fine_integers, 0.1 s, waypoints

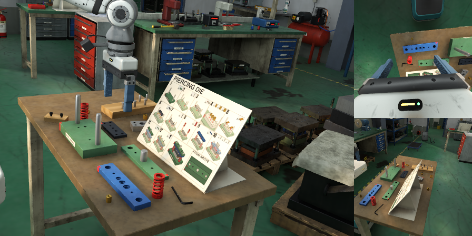R 428 -239 315, 0 0 -100, 0 100 0, 110. Base. Camera 8 -1083 652, 55 75 -37, 83 -55 11
42839,-23915,31485,9,-31414,7,11000,0,0,0

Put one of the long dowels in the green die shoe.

42840,-23902,31485,1,-31415,1,11000,-282,-4,6
